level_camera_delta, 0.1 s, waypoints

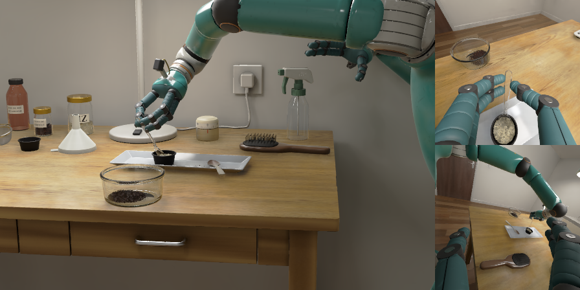R 292 241 1812, -61 14 -78, -75 -42 52, 126, tips 0 -75 146, 12 74 147, -12 74 147. L -171 347 1620, -51 61 -61, -77 0 64, 7, tips 0 13 145, 12 -12 147, -12 -12 147. Camera 464, 0 24 97, 100 1 0

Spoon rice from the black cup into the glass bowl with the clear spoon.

R500500500 L496508496509500492493t500490496i500508497m500508497
